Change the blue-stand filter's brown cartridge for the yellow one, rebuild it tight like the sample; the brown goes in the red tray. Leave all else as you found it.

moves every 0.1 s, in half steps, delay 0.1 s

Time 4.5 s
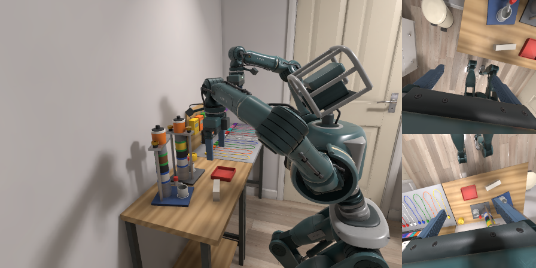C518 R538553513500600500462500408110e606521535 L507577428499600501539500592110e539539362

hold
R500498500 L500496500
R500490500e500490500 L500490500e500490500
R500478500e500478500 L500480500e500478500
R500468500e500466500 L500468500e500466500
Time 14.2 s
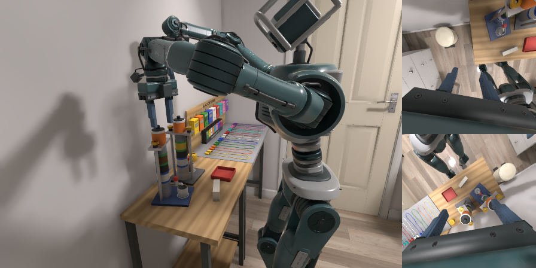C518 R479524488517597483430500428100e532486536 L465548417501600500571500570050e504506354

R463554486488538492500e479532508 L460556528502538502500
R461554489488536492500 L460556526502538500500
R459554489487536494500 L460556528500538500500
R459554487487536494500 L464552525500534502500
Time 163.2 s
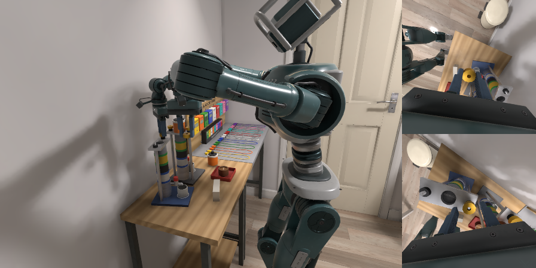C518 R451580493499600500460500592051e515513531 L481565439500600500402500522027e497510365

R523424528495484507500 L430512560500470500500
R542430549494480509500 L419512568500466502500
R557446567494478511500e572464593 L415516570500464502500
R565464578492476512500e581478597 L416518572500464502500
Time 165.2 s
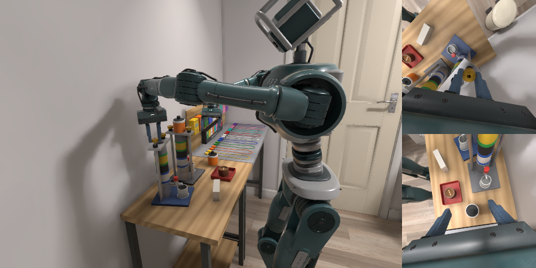C518 R507602556484588456406500533085e588533583 L446578468499600500405499468027e490521407

R510606510489478504500
R505598505491480504500
R503580504490482502500
R500552500494488501500
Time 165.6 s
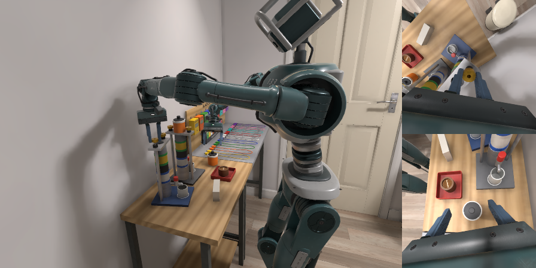C518 R509623558490583446402500518085e579536583 L446578468499600500405499468027e490521407

R498528500498494500500
R498514500
R498506500500498500500
hold
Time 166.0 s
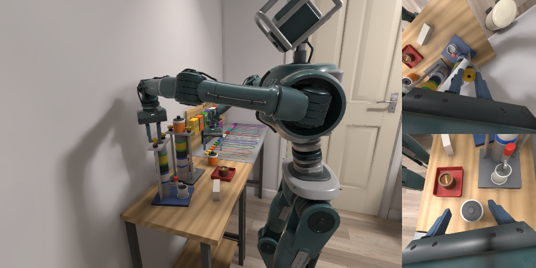C518 R509629558492582443401500514085e573539582 L446578468499600500405499468027e490521407

hold
hold
hold
hold
R500510500e494500499 L500506498500546498500
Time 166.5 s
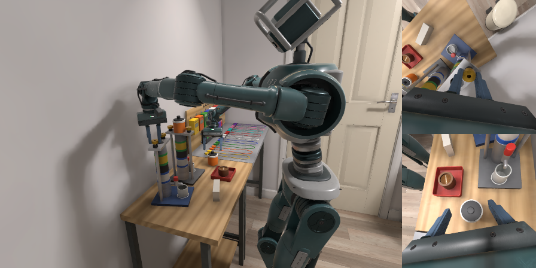C518 R509629558492582443401500513085e573539582 L446580468499600500405499468027e490521407

R500522500e483502497 L500506498500594498500
R498542500 L500506498500616500500
R500560500 L500506498500614498500
R500570500 L500506498500616498500
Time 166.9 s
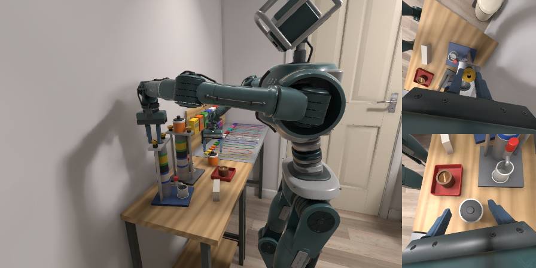C518 R509633558492582443401500513085e570540581 L446580468499600500402499521027e490522406

R498566500 L500506498502616500500e498506498
R498550500 L500506498500618498500
R498530502500500500460 L500506498500616498500
R500514502500500500460e489504496 L498506500502616500500e498506498
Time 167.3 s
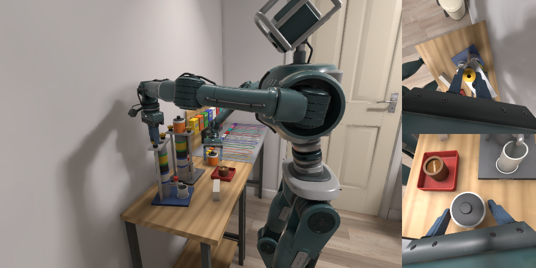C518 R509647557492582443401500513085e564547579 L446580468500600500449500586027e490524406

R500506500500500500460 L498506500500616500500
R498500500500500500468 L498506500500616498500
L498506500502618498500e500508498
L498506500502616500500
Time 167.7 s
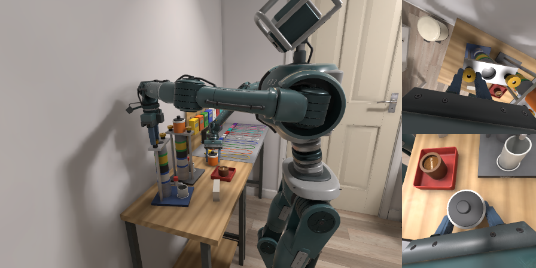C518 R509648558492582443401500513059e563548578 L446580468500600500530500595027e489525406

L498506500502616500500
L498506500502618500500e498504500
L498506500502616500500
R500494500 L498506500502618500500
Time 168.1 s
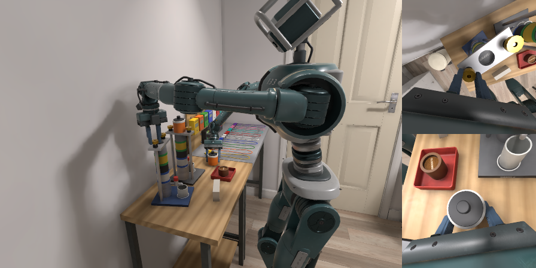C518 R509648558492582443401500513059e563548578 L446580468500600500591501542027e489526406

R500484500 L498506500502616498500
R499468494 L500506500502616498500e498504502
R500454488 L500504500502616500500
R504436477 L500504500502618500500
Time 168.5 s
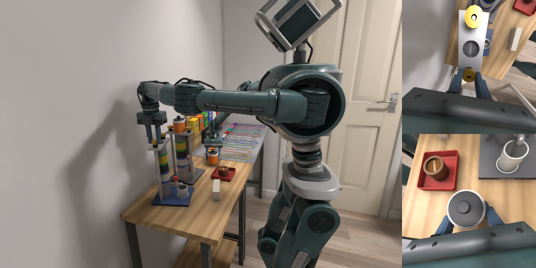C518 R509645557492582443401500513059e565546579 L446580468500600500592500461027e489527406

R506424464 L500504500500618498500
R506414456 L500504500500616498500e501504504
R507410450 L500504500502616498500
R506408446 L500504500502616498500e500500500
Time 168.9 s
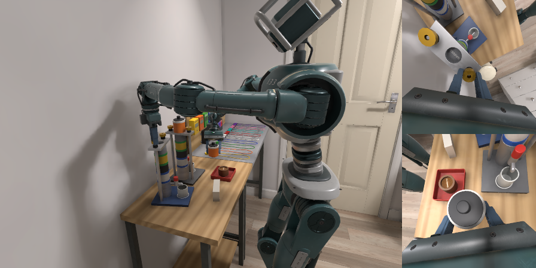C518 R510629551492582443401500513059e574538582 L446580468499600500532500405027e489528406

R506410444 L500504500500616498500
R502410443 L500504500500618500500
R497412442 L500504500502610500500
R493416440 L500504500500568498500
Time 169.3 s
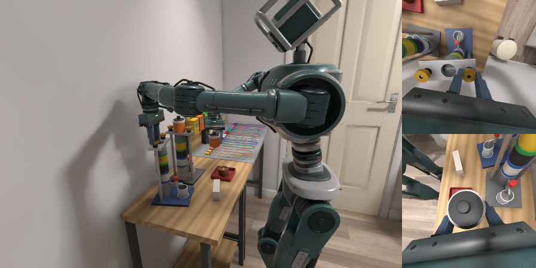C518 R511610539492582443401500513059e583534583 L446580468499600500450499413027e489528406

R487416437 L500504500500528500500
R478416435
R469420432
R463426433
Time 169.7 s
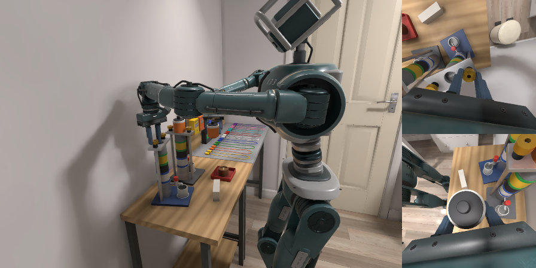C518 R509592526492582444401500513059e582532583 L446580468500600500426499432027e489529406

R457430433
R449432432
R443438435
R442446437
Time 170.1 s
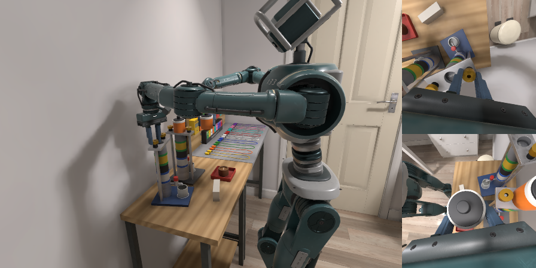C518 R500577512493582443401500513059e569526581 L446580468499600500426499432027e489529406

R445454445e434464471
R451462454498502502500 Le500494500
R461472464
R473482476
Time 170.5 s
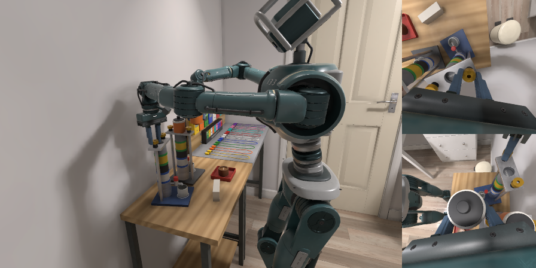C518 R489567499493582443401500513059e554519575 L446580468499600500426499432027e489528406

R483488487500500500500
hold
R498500498
hold
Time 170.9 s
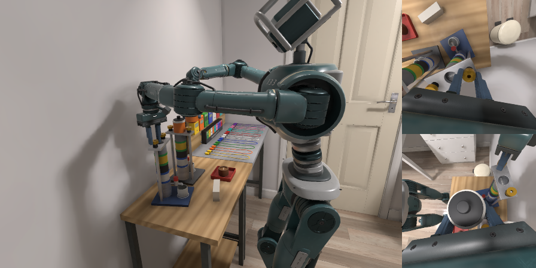C518 R485564496492582443401500513059e550517572 L446580468499600500426499432027e489528406

R500500500
L500504500500492498512
L500504500500454498500
L500502500500412500500
L500500500500390502500e499496496
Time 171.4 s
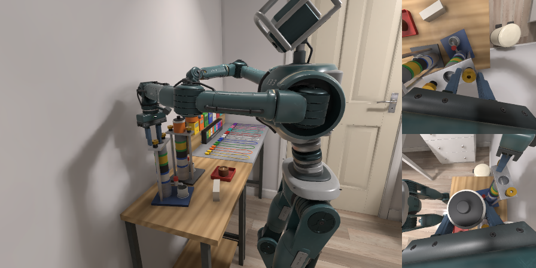C518 R485564496492582443401500514059e550517572 L446581468500600499436500423039e489528407

L500500500500386500500
L500498500500386500500
L500500500498386500500e502494500
L500500500498384500500
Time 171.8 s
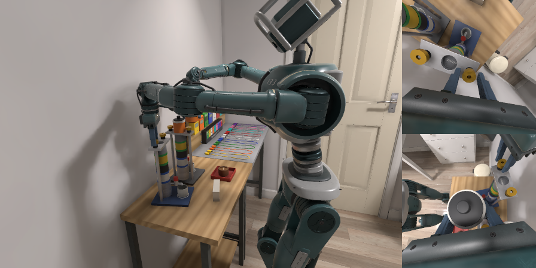C518 R485564496492582443401500513059e550517572 L446581468500600500512500401039e489528406

L500498500500384500500
L500500500500386500500
L500500498500386500500e500494498
L500500500498384500500
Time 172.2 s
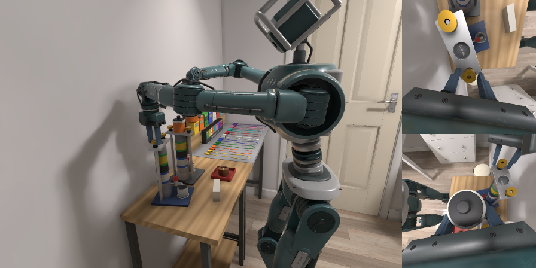C518 R485564496492582443401500513059e550517572 L446581468500600500582500442039e489528406

L500498500498386500500
L502500500500386500500e498494502
L500500500500386500500
L500500500500386500500
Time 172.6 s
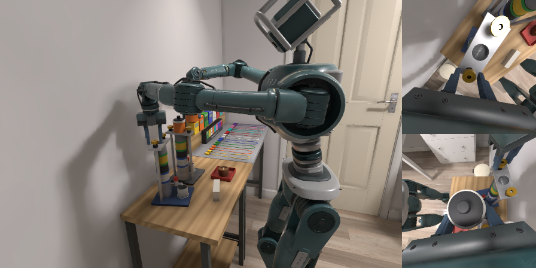C518 R485564496492582443401500513059e550517572 L446580468500600500597500523039e489526406

L500500500500386500500e499494504
L500500500500386500500
R500500500 L500498500500384500500
L500500500500384500500e499494504
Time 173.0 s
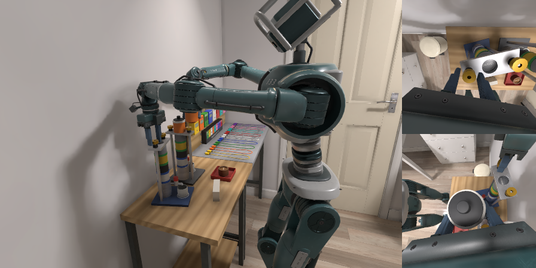C518 R485564496492582443401500513059e550517572 L446580468500600500549500587039e489525406

L500500500498386500500
L500498500498384500500
L502500500500400500479
L500502500502478500500e500496498
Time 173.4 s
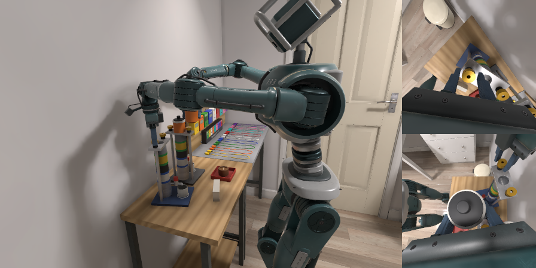C518 R485564496492582443401500513059e550517572 L446580468500600499468501595039e490524407

L500502500502562500500
L500498500500604500500
L500498500500614500500
L500498500502616500500e500502498
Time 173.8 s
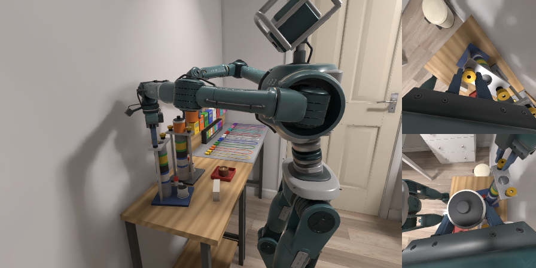C518 R485564496492582443401500513059e550517572 L446580468500600500489500599029e489525406

L500498500502616500500
L500498500502614500500
L500498500502614500500e498504500
L500498500502616500500
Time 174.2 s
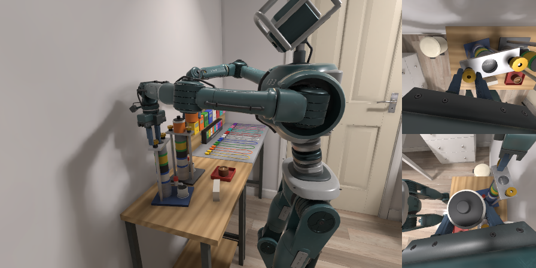C518 R485564496492582443401500513059e550517572 L446580468500600499567501575029e489526406

L500498500502614500500
L500498500502614500500e500498498
L500498500502614500500
L500498500500616500500
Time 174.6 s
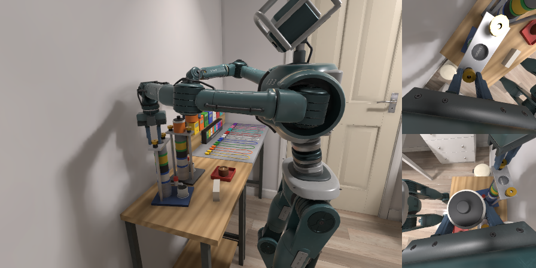C518 R485564496492582443401500513059e550517572 L446581468500600500600500500029e489526406

L500498500500614500500
L498498500500616500500e502500500
L498498500500616500500
L498498500500616500500
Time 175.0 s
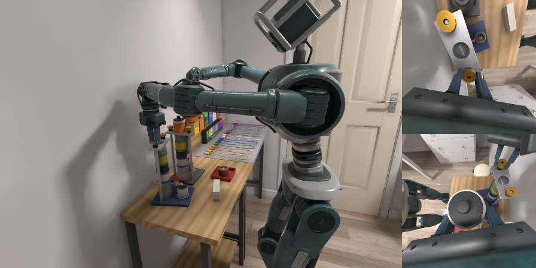C518 R485564496492582443401500513059e550517572 L446581468500600500567500426029e489527406

L498498500500616500500
L498498500500616500500e500498502
L498498500502614500500
L498498500502614500500
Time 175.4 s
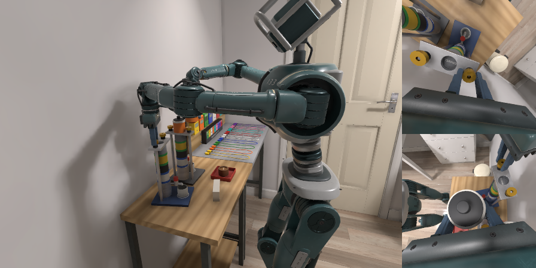C518 R485564496492582443401500513059e550517572 L446581468500600500490500401029e489528406

L498498500500608500500
L498498500500570500500e502496500
hold
hold
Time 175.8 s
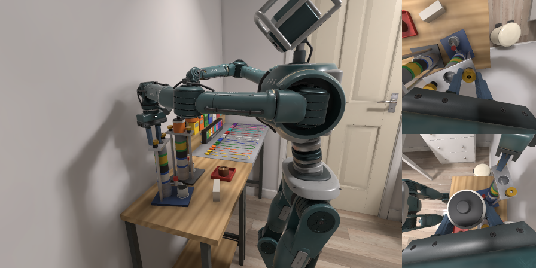C518 R485564496492582443401500513059e550517572 L446581468500600499427500431029e489528406

hold
L498498500500452500510
L498498500500406500500
L500500500500386500500e500496500
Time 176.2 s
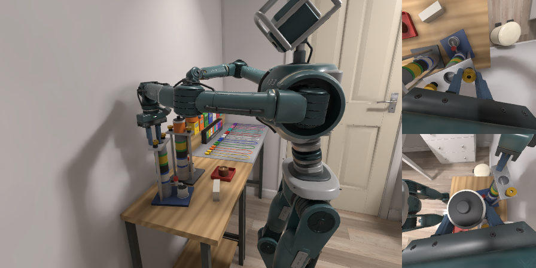C518 R485564496492582443401500514059e550517572 L446581468500600500435499424031e489528406

L502502500500386500500
L502500500500384500500
L500500500500386500500e500496500
L500500500498384500500
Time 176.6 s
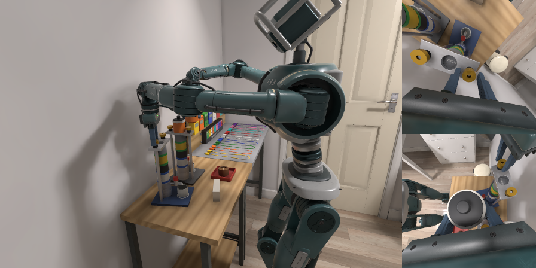C518 R485564496492582443401500513059e550517572 L446580468500600500512500401039e489528406

L500500500498384500500
L500500500500386500500e500498500
L500500500500386500500
L500500500500386500500e500490502
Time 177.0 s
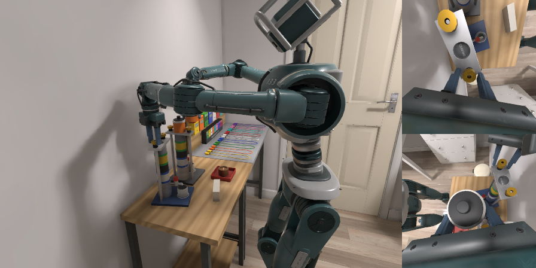C518 R485564496492582443401500513059e550517572 L446581468500600500582500443039e489527406

L500500500500386500500
L500498500500384500500
L502500500500386500500
L500502500500386500500e500498500
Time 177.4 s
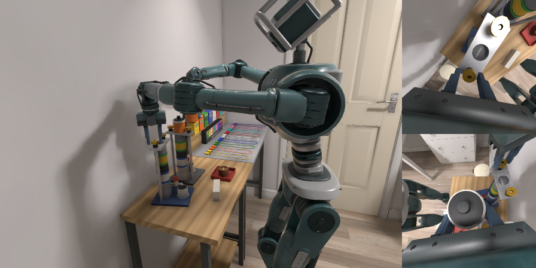C518 R485564496492582443401500513059e550517572 L446580468500600500597500523039e489526406

L500502500500384498500
L500500500498384498500e503492506
L502500500498386500500
L500498500498386500500
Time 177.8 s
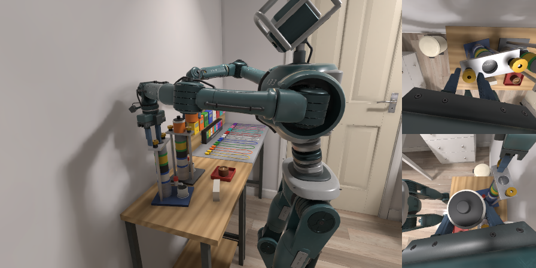C518 R485564496492582443401500513059e550517572 L446581468500600500548500587039e489526407

L500498500500386500500e502492498
L500500500500384500500
L500500500500400500479
L500502500500478500500
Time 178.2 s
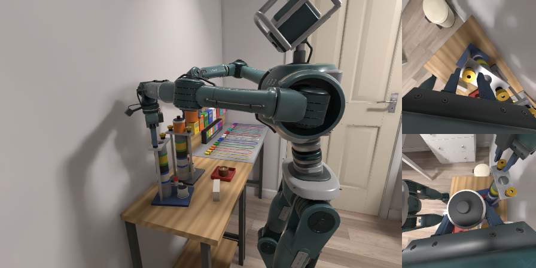C518 R485564496492582443401500513059e550517572 L446580468500600500467500594039e490524407

L500500500500562500500
L500500500500606500500e502502498
L500500500502616500500
L500500500502616500500
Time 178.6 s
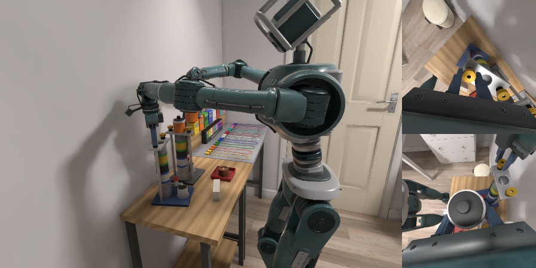C518 R485564496492582443401500513059e550517572 L446580468500600500489500599029e489525407

L500500500502614500500e500502498
L500500500502616500500
L500500500502614500500
L500500500502614500500e500500498
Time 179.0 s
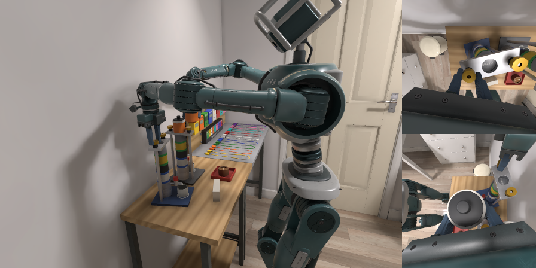C518 R485564496492582443401500513059e550517572 L446580468500600499567500574029e489526407

L500500500502616500500
L500500500502616500500
L500500500502614500500
L500500500502616500500e498502500
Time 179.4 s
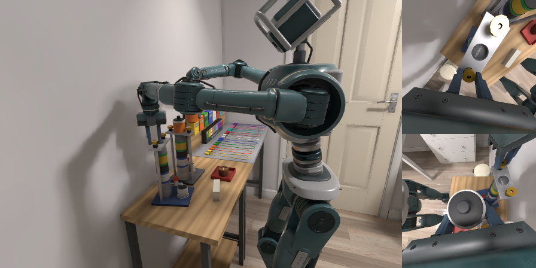C518 R485564496492582443401500513059e550517572 L446581468500600500600500500029e489527406

L500500500500614498500
L498500500500616500500
L498500500500616500500e502502498
L498500500500614500500
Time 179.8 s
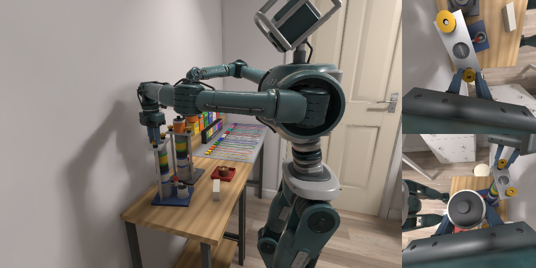C518 R485564496492582443401500513059e550517572 L446581468500600500567500426029e489528406

L498500500502614500500
L498500500502616500500e500502498
L498500500500614500500
L498500500500616500500
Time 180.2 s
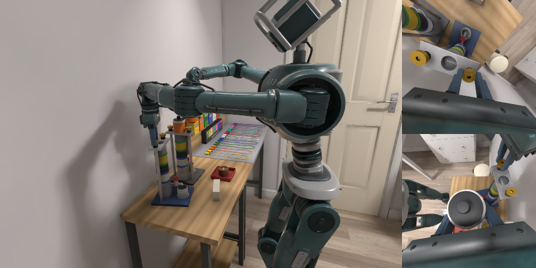C518 R485564496492582443401500513059e550517572 L446581468500600500490500400029e489528406

L498500500502608500500e500498500
L498500500502570500500
hold
hold
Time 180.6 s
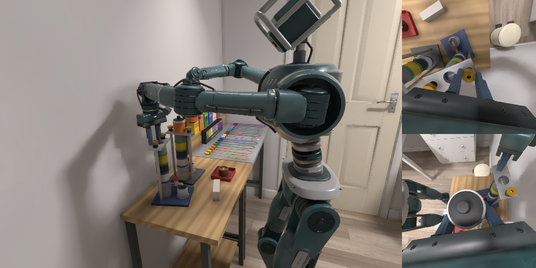C518 R485564496492582443401500513059e550517572 L446581468500600499428500431028e489528406

hold
L498500500500454500511
L498500500500408502500
L500500500500386500500
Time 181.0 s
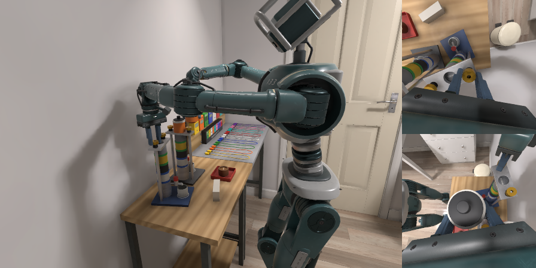C518 R485564496492582443401500513059e550517572 L446581468500600499435500424034e489528406

L502500500500384500500e500496498
L502500500500386500500
L500500500498386500500
L500500500500386500500e500494500
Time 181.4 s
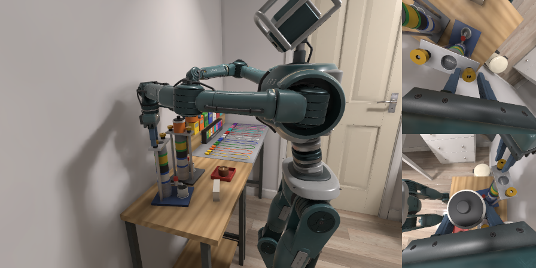C518 R485564496492582443401500513059e550517572 L446581468500600500513500401039e489528406

L500500500500384500500
L500500500500386500500
L500500500498384500500
L500500500498386500500e501494504
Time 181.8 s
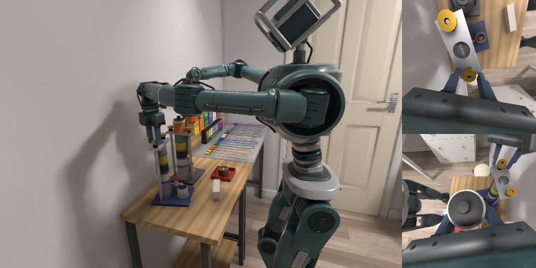C518 R485564496492582443401500513059e550517572 L446581468500600500582500443039e489527406

L500500500500384500500
L500500500500384500500
L500500500500386500500e500492502
L500500500500386500500
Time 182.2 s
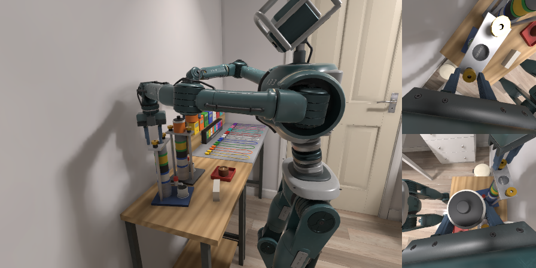C518 R485564496492582443401500513059e550517572 L446581468500600500597500523039e489527406

L500500500500386500500
L502500500500386498500
L500500500498384498500e503492506
L500500500498384500500
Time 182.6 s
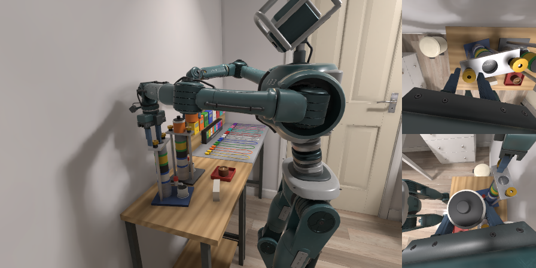C518 R485564496492582443401500513059e550517572 L446581468500600500549500587039e489526406

L500500500498386502500
L500500500500386500500
L500500500500400500479e500494502
L500500500500476500500
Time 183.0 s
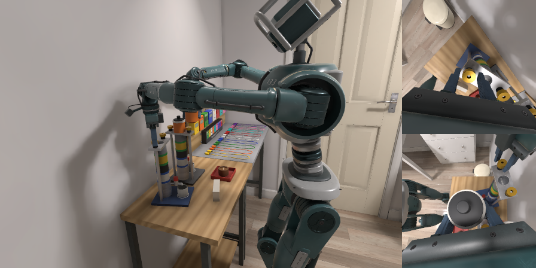C518 R485564496492582443401500513059e550517572 L446581468500600500468500595039e489525406

L500500500500562500500
L500500500502606500500
L500500500502616500500e499504496
L500500500502614500500
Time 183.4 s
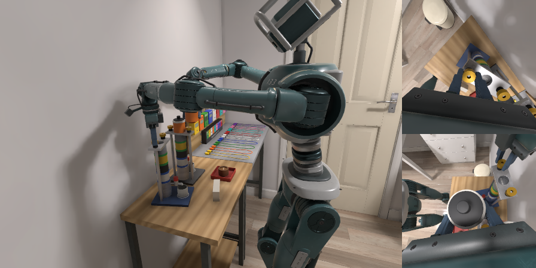C518 R485564496492582443401500513059e550517572 L446581468500600500490500599027e489525406

L500500500502616500500e500500498
L500500500502616500500
L500500500502616500500
L500500500502614500500
